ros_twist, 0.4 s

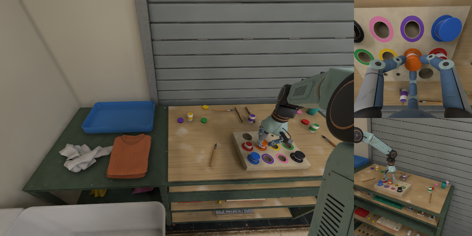R 457 -214 82, 0 -1 -100, 52 86 -1, 32, tips 0 -25 146, 22 12 146, -20 11 146. Base. Camera 62 206 622, 73 -3 -69, -5 -100 0

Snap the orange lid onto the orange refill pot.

twist: {linear: {x: 0.000, y: -0.001, z: -0.055}, angular: {x: 0.00, y: 0.00, z: 0.00}}
gripper: {position: 0.015}
thumb: {thumb_x: 0.000, thumb_y: 0.047, thumb_z: -0.026}
index: {index_x: -0.054, index_y: -0.032, index_z: -0.042}
middle: {middle_x: 0.053, middle_y: -0.030, middle_z: -0.040}
cmd_vel: {linear: {x: 0.000, y: 0.000}, angular: {z: 0.000}}
